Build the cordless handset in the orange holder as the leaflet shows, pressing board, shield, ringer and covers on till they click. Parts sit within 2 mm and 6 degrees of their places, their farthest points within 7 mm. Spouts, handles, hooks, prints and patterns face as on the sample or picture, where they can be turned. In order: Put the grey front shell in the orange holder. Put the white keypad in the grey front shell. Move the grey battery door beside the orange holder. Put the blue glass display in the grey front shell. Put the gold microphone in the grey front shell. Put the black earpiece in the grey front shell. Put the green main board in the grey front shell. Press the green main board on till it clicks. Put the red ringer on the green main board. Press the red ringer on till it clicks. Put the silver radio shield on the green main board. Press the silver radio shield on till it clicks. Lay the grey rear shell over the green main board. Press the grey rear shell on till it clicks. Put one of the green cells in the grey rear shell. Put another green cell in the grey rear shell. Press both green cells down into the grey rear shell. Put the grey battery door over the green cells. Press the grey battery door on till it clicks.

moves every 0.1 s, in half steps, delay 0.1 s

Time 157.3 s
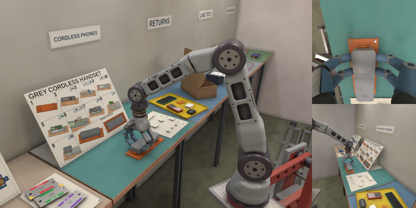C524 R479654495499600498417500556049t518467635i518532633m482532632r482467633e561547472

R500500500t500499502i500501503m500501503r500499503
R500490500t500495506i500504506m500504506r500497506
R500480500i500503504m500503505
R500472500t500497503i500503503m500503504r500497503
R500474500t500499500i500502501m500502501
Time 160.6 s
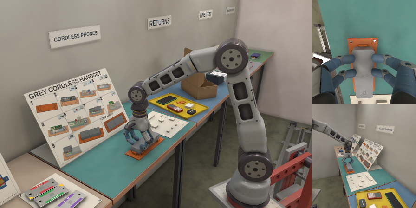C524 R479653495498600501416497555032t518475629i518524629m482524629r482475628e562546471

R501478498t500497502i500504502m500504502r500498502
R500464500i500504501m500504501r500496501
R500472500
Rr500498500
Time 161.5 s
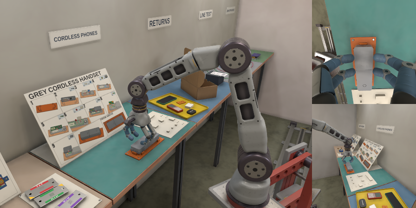C524 R479647495498600501417498555040t518472631i518528631m482528630r482472630e564546470

R506454501497500501500t500494503i500507503m500507503r500494503
R520446506490500506500t500490508i500510508m500510508r500491508
R534454513480500512500
R542460515477500515500
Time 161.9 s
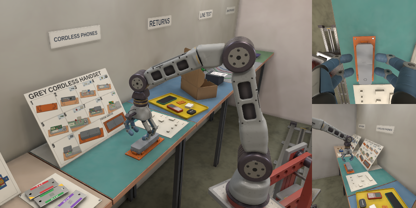C524 R482638496495600497417498555055t518464636i518536636m482536636r482465636e572543469

R542466515477500515500
R535476511482500513500t500499501
R523482508488500510500t500501500
R512492504494500503500
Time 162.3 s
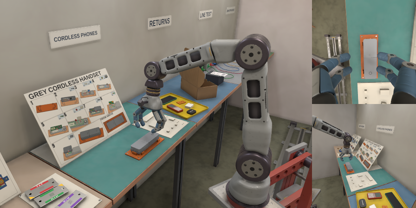C524 R490632498485597482417497556061t518462639i518538638m482538638r482462638e581542469

Rt500500499
Rt500499500
hold
hold
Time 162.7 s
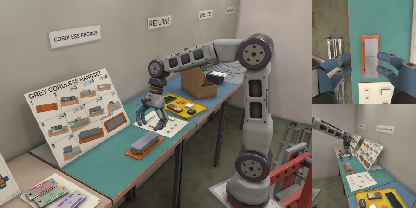C524 R491631498484597480417498556060t518462639i518538638m482538638r482462638e581542469

hold
hold
hold
hold
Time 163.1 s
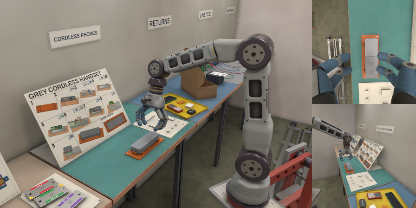C524 R491631498484597480417498555061t518462639i518538638m482538638r482462638e581542469

hold
hold
hold
hold
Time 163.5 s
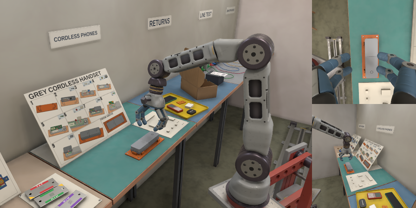C524 R491631498484597480417498555061t518462639i518538638m482538638r482462638e581542469

done
